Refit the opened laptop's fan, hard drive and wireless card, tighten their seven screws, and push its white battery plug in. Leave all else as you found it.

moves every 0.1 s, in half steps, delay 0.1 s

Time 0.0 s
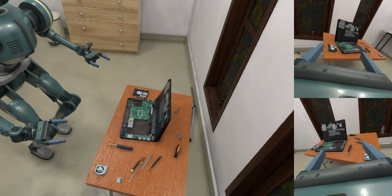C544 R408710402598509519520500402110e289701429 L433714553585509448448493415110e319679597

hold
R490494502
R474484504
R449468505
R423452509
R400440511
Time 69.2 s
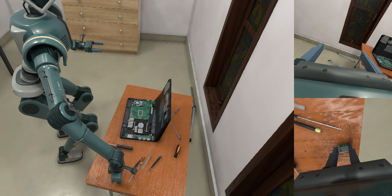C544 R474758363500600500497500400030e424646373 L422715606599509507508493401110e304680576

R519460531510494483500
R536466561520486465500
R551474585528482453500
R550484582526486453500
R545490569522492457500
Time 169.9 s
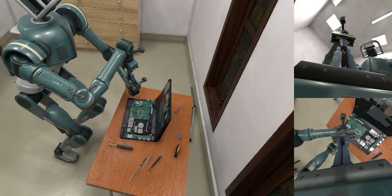C544 R483672476507594533569520430001e440651400 L484675476493406466431480570016e446690545

L500500500500500500484
hold
hold
hold
hold
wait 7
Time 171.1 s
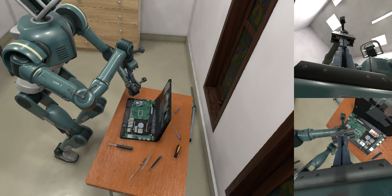C544 R483672476507594533569519430001e440651400 L484675476493406466431480570009e446690545

hold
hold
R499500502502500501513
hold
R500500500
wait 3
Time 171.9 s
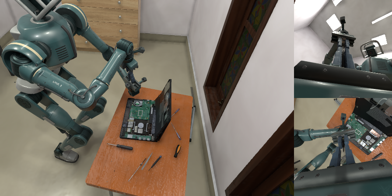C544 R483672476507594534569520430014e440651400 L484675476493406466431480570009e446690545

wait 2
R499494497
R498484495
R499468488
R497454483
R497452483
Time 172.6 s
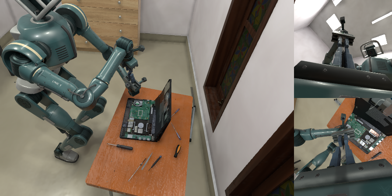C544 R482666474507594534569520430014e441648398 L484675476493406466431480570009e446690545

R497460488
R499474493e502476492
hold
hold
hold
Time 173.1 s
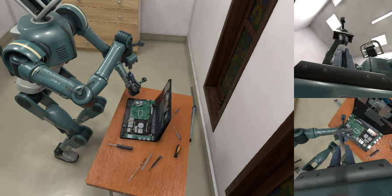C544 R482660472507594534569520430014e441644397 L484675476493406466431480570009e446691545

hold
R498502499510506507500
R496506500522514514500
R494510499541524525500
R495510502558532536500 L499502497502500501500
R496508498571542548500 L499512488512506503500
